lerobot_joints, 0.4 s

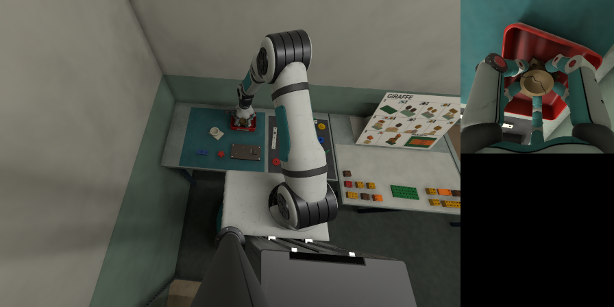R joints -17 55 98 0 27 54, 569 155 811, 0 0 -100, 80 -60 0, 55, tips 0 -35 146, 32 -10 147, 20 29 147, -22 30 146, -34 -11 146. Torso joints 768. Base. Camera 0 192 1689, 37 2 -93, 7 -100 0
{"j1.pos": -16.9, "j2.pos": 55.0, "j3.pos": 98.0, "j4.pos": -0.1, "j5.pos": 27.0, "j6.pos": 53.9, "grip.pos": 35, "thumb_x.pos": 0.0, "thumb_y.pos": -34.5, "thumb_z.pos": 146.3, "index_x.pos": 32.3, "index_y.pos": -10.2, "index_z.pos": 146.6, "middle_x.pos": 20.1, "middle_y.pos": 28.7, "middle_z.pos": 146.6, "ring_x.pos": -21.5, "ring_y.pos": 29.9, "ring_z.pos": 146.0, "little_x.pos": -34.3, "little_y.pos": -11.2, "little_z.pos": 146.3, "t1.pos": 768.4, "forward.pos": 0.0, "left.pos": 0.0, "turn_left.pos": 0.0}

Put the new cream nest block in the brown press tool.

{"j1.pos": -17.0, "j2.pos": 52.8, "j3.pos": 99.1, "j4.pos": -0.1, "j5.pos": 28.1, "j6.pos": 54.3, "grip.pos": 36, "thumb_x.pos": 0.0, "thumb_y.pos": -35.9, "thumb_z.pos": 146.2, "index_x.pos": 34.8, "index_y.pos": -11.4, "index_z.pos": 146.5, "middle_x.pos": 21.1, "middle_y.pos": 29.8, "middle_z.pos": 146.1, "ring_x.pos": -22.0, "ring_y.pos": 30.0, "ring_z.pos": 146.6, "little_x.pos": -34.8, "little_y.pos": -11.6, "little_z.pos": 146.0, "t1.pos": 768.5, "forward.pos": 0.0, "left.pos": 0.0, "turn_left.pos": 0.0}
